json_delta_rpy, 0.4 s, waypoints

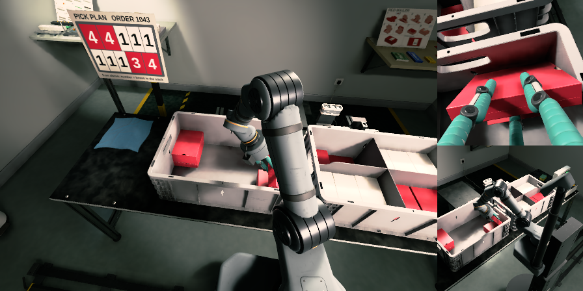R 507 33 206, 3 -59 -81, -85 -43 29, 45. Base. Head 10 49. Camera 17 183 872, 65 12 -75, 17 -98 0

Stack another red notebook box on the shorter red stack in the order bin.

{"arm": {"position": {"x": 0.4, "y": -3.5, "z": -30.8}, "rotation": {"roll": 0.2, "pitch": 0.0, "yaw": 0.1}, "grip": 0.10}, "base": {"forward": 0.0, "left": -0.1, "turn_left": 0.0}}
